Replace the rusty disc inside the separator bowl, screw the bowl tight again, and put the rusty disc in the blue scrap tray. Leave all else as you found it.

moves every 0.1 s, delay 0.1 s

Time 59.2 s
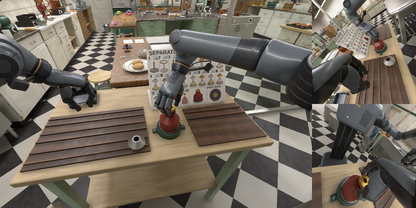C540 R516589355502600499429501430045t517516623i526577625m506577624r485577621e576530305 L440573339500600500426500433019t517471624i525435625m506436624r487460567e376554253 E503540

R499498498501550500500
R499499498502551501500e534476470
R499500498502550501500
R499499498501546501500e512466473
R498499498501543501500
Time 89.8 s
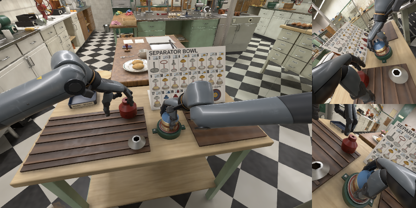C540 R514605354490599496462500593066t520511626i527587626m506600625r484584621e605531290 L464587353501600501426501433080t517502624i528405625m506405625r487460567e384560276 E503540

R500490500
R500492500
R500495500
hold
hold
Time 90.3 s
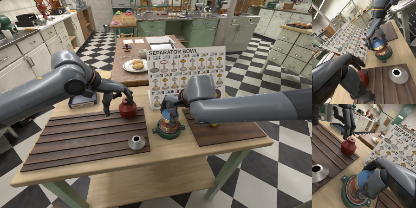C540 R514601354490599496462500593066t520511626i527587626m506600625r484584621e605530289 L464587353501600501426501433080t517502624i528405625m506405625r487460567e384560276 E503540

hold
R500494499
R500487499
R500479500
R501474500 L501499499
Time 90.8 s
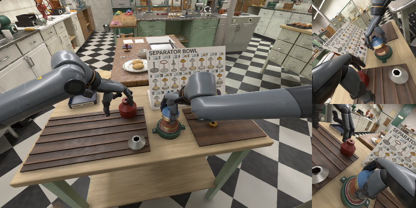C540 R514598354489599496462500593066t520511626i527587626m506600625r484584621e605528288 L464587353501600501426501433080t517502624i528405625m506405625r487460567e384560275 E503540

R510470504e503484489 L507497500
R521470509e507484484 L516495500
R533480515 L531495501
R542492518 L544498502
R547499520 L552499503
